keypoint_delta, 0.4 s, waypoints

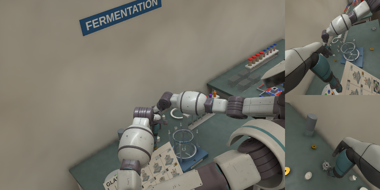R -86 1302 1581, 0 100 -1, -85 0 52, 34, tips 21 20 153, 21 96 154, 9 54 93. L -54 1050 1183, -1 100 0, -18 0 -98, 119, tips 21 14 152, 30 -130 154, 6 -130 154. Base. Camera 1378, -7 55 83, 99 12 0

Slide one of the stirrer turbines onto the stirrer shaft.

R500525496509501511492500497t500501500i500500500m500500500 L500500500 B500500500
